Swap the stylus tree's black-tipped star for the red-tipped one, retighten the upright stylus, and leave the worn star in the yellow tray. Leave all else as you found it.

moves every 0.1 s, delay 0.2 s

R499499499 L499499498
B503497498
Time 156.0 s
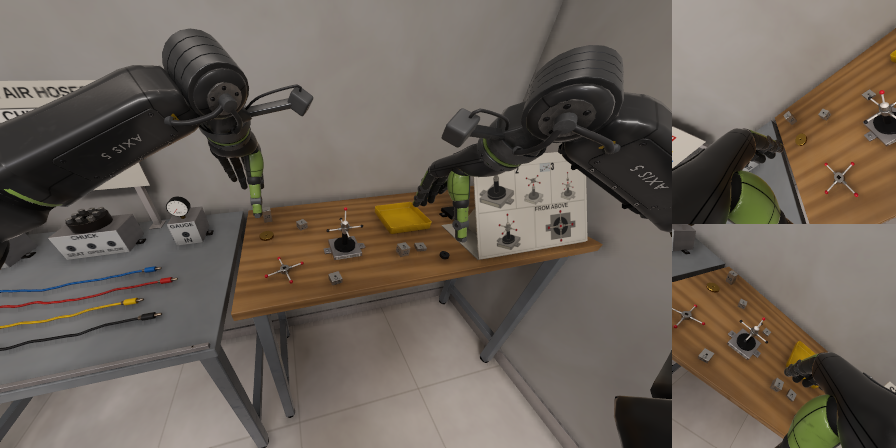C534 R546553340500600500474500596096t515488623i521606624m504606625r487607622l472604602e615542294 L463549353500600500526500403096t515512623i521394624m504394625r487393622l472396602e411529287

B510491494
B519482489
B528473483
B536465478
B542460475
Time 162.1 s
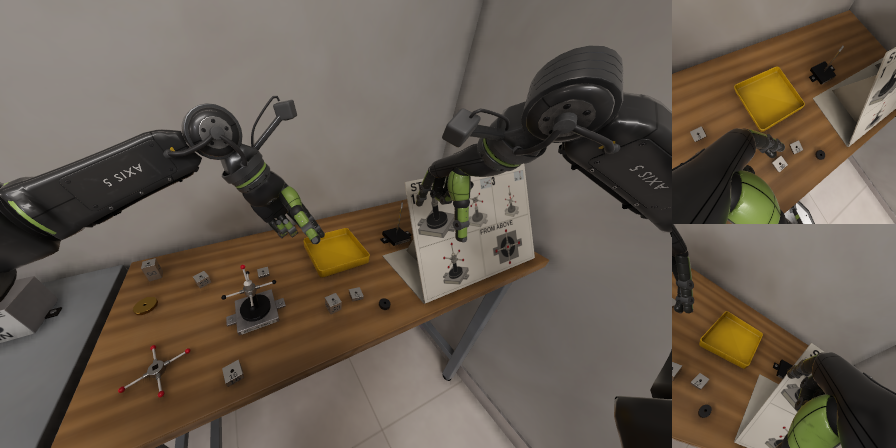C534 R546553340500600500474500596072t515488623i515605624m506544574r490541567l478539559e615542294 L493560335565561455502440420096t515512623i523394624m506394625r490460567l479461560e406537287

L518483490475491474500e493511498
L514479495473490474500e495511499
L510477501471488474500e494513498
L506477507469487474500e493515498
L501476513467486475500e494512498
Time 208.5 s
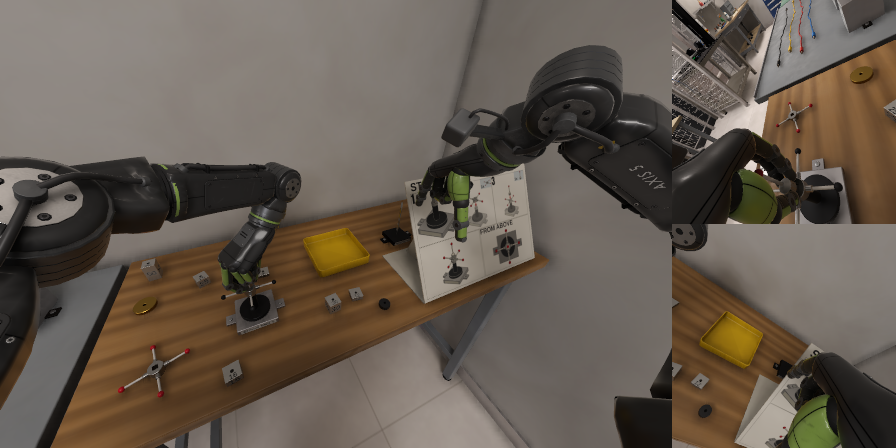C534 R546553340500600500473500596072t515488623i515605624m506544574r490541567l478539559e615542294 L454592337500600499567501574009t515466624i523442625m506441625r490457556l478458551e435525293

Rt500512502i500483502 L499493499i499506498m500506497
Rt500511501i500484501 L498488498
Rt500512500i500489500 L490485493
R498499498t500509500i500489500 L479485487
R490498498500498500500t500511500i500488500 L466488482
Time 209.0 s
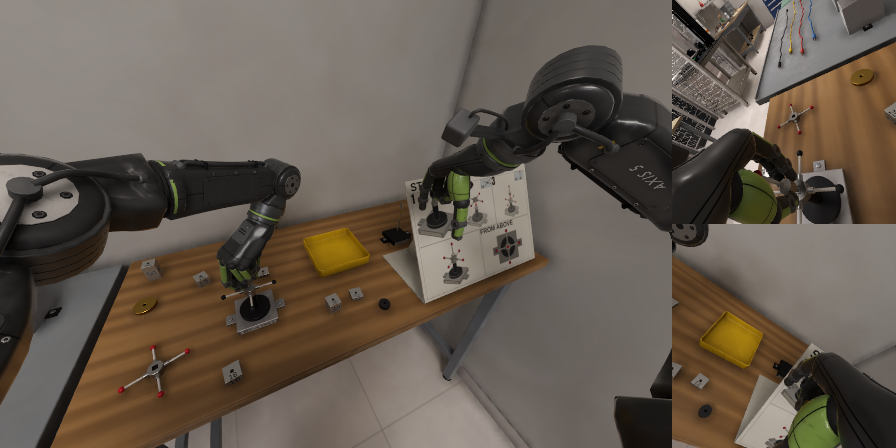C534 R546553340500600500473500596054t515498625i515590626m506544574r490541567l478539559e615542294 L453589337500600500567501574010t514466624i524442625m507440625r490457556l478458551e435524293

R479498498500495500500t500511500 L458492478t501486495i498508497m499507497e463484481
R465499498500492500500t500510500 L454496475t502484495i498509497m499508497e462485478
R454500497500490500500t500499500i500498500 L453498475t502482494i498510497m499509496e462489476
R447499497500488500500t500508499i501488498m500500499r500500498l501500499 L453499475500500500500t502481493i498511496m499510495e463492475
R444498497500488500500t500503500i500499500m500500501r500500499l501500500 L454499475e465494474
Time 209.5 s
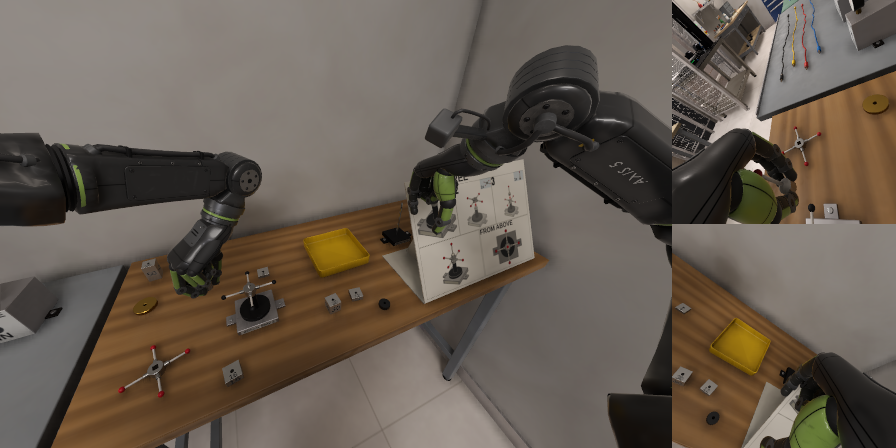C534 R537553339500600500467500594031t515513625i515576625m506544574r490541567l478539559e611540299 L435585328500600500567500574009t514466624i524442625m506440625r490457556l478458551e418516284

R443499497501487500500t500504500m500500501 L454499475t502482494i497510496m500509496e467497473
R444500497501487500500t500501500i499506501m500500501l500500501 L454499475e469499472
R444499497500487500500 L454499475e470501471
R444498497500487501500 L454499475e471502470
R444499497501487501500 L454499475t503483494i498509497m500508497e474504469
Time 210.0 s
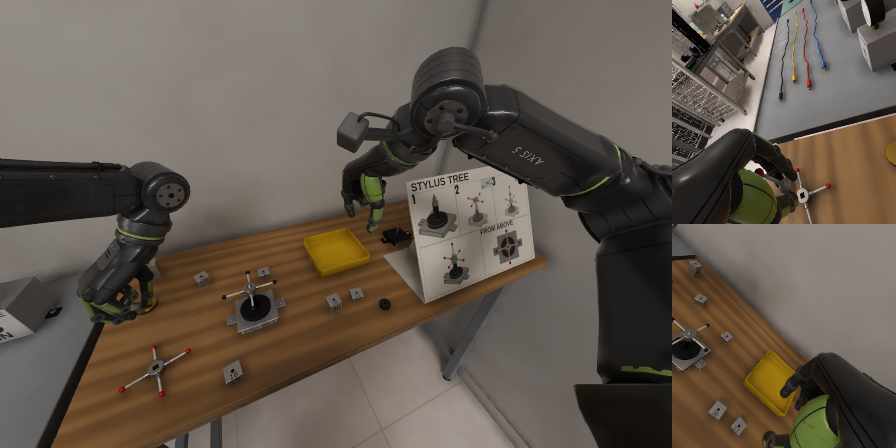C534 R511553339500600500448500585026t515517625i515574625m506544575r490541566l479539559e592534314 L413584317500600500567500574008t514465624i524442625m506441625r490457556l478458551e399513269

R444500497501487501500 L454499475t503484494e473509468
R445502497500487500500 L455499475
R446506497500488500500 L456499476t502485495m499508497
R450517497501488501500 L461499479
R456528498501487501500 L467499482t501487496i498508497m499507497
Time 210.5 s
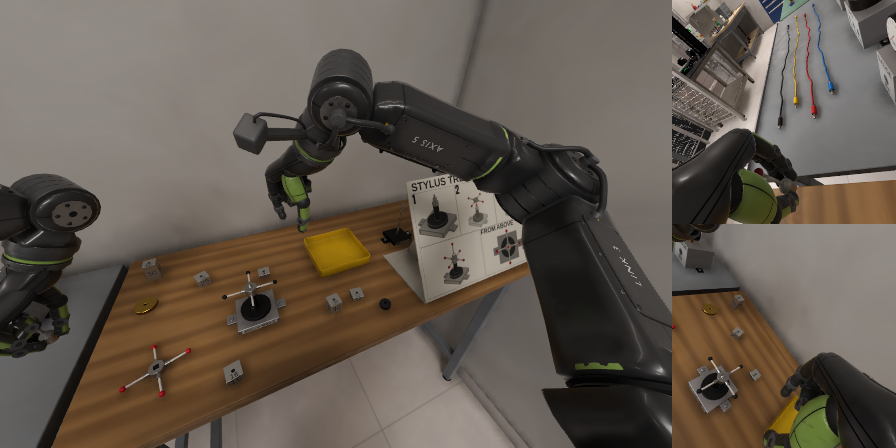C534 R478553338501600500427501568026t515519624i515575626m506544575r490541566l479539560e568530323 L385584303500600500567500574009t515465624i524442626m507441625r490457556l478458551e384517251

R468539499500487501500 L477499487t501485495i498509496
R478546499500487501500 L486498491t501490497i499506497m500504498
R488547500501488501500 L494498495
R495542500501490501500 Lt501489497i499507498m500505498
R499531499500493501500 Lt501487496i498508498m500507497
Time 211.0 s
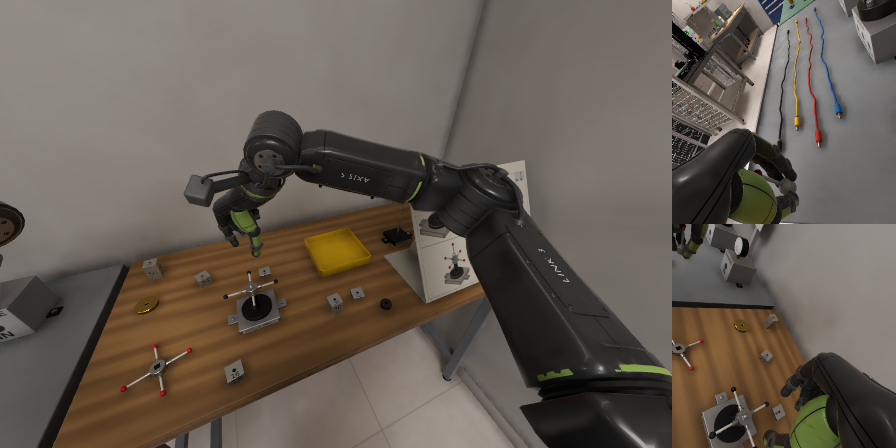C534 R457567337501600500414501551026t515519624i515575626m506544575r490541566l479539560e552540328 L370585295500600500567500574009t514466624i523442625m506441625r490457556l478458551e378521240

R500521499500495501500 Lt502486496
R501510499 Li498508497
Lt501487496m500506497
Lt501488496i499507497
Lt501489497m500505498
